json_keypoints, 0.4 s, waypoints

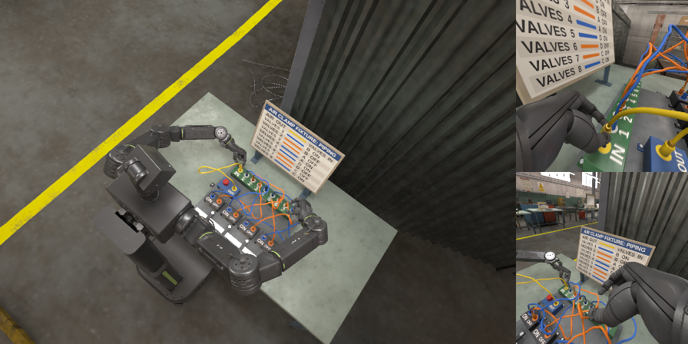R 372 -422 435, -15 55 -82, 97 26 0, 14, tips 13 21 105, 13 58 105, 6 36 62, -8 33 56, -18 33 50. L 524 -68 95, -52 -53 -67, -70 71 -2, 2, tips 8 -28 103, 14 -48 105, 6 -38 53, -8 -36 47, -18 -35 43. Base. Camera -107 -485 1652, 38 19 -90, 62 -78 10
{"right": {"points": [389.6, -488.0, 533.7, 355.4, -426.0, 435.4, 388.1, -417.2, 435.4], "thumb": [12.7, 20.6, 104.5], "index": [12.8, 58.1, 105.4], "middle": [5.6, 36.1, 62.4], "ring": [-8.3, 33.4, 55.8], "little": [-17.8, 32.9, 49.7]}, "left": {"points": [585.7, -5.0, 175.8, 515.9, -60.6, 94.8, 531.4, -76.3, 95.3], "thumb": [8.3, -28.1, 103.1], "index": [14.2, -48.0, 105.0], "middle": [5.6, -37.7, 52.7], "ring": [-8.4, -36.3, 47.1], "little": [-18.2, -34.9, 42.8]}, "base": [0.0, 0.0, 0.000]}

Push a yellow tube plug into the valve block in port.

{"right": {"points": [389.0, -486.9, 534.3, 355.3, -425.5, 435.4, 388.2, -416.5, 435.6], "thumb": [12.2, 20.0, 104.0], "index": [12.6, 57.3, 105.5], "middle": [5.6, 36.2, 62.2], "ring": [-8.4, 33.5, 55.8], "little": [-18.1, 33.3, 49.3]}, "left": {"points": [586.1, -5.0, 176.1, 517.0, -61.3, 95.2, 531.1, -75.6, 95.5], "thumb": [17.3, -52.1, 92.1], "index": [18.1, -23.6, 92.4], "middle": [5.6, -37.7, 52.6], "ring": [-8.8, -34.8, 47.7], "little": [-17.7, -34.1, 43.5]}, "base": [0.1, -0.1, 0.000]}
